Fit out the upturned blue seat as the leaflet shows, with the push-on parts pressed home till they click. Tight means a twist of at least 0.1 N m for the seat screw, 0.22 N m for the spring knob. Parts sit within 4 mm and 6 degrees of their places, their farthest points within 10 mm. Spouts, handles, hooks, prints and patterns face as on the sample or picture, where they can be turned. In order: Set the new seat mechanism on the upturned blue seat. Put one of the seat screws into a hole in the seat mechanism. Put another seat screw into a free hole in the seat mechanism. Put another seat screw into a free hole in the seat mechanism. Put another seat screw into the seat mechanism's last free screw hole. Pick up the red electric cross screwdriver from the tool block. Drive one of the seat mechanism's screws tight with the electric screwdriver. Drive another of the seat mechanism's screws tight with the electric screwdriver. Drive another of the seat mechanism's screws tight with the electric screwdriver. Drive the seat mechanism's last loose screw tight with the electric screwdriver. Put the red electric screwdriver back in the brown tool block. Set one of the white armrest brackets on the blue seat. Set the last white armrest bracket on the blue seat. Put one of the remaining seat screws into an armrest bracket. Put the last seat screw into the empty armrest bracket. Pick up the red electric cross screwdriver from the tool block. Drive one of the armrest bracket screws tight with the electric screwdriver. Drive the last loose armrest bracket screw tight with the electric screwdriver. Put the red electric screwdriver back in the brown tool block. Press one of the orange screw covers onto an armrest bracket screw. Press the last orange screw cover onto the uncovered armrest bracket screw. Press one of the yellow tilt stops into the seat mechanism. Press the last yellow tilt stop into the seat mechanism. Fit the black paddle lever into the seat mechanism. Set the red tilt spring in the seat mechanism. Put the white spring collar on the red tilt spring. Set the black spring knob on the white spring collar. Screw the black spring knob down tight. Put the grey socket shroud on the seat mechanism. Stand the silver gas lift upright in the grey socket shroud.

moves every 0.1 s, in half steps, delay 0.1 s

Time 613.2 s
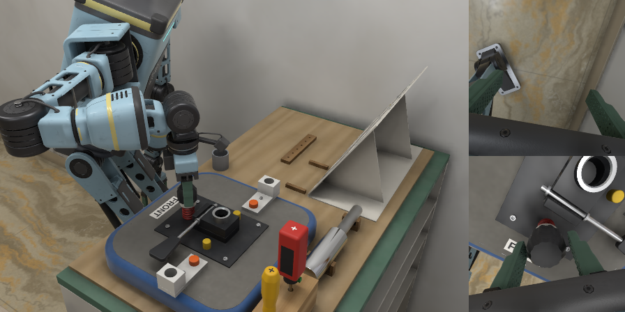C533 R472672471500600501540501408054e396619459 L413831674497599510555494583110e426701673

R500500500500390500500
R500500500500390500500e500502500
R500500500500388500500
R500500500500388500500
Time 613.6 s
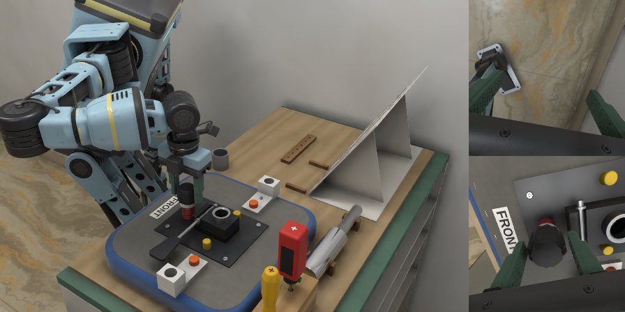C533 R473671470500600501590501457054e396619459 L412831673497599510555494583110e426701673

R500500500500390500500e500502500
R500500500500390500500
R500500500500390500500
R500500500500390500500e498502499
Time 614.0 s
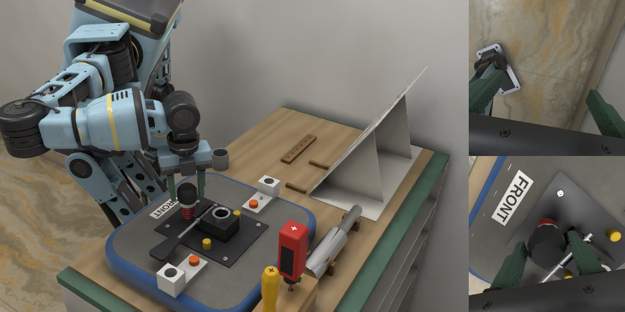C533 R473671470499600501588500547054e396619459 L413831673497599510555493583110e427701674

R500500500500390500500
R500500500500390500500
R500500500500390500500e504502499
R500500500500402500500
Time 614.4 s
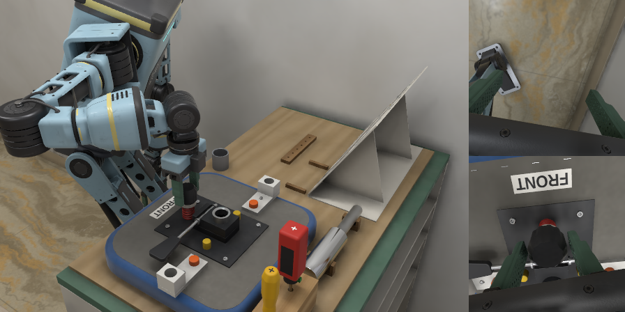C533 R472672471499600501536499593054e396619459 L413831673497599510555494583110e426701674

R500500500500444500500
R500500500500482500500
hold
R500500500500500500500
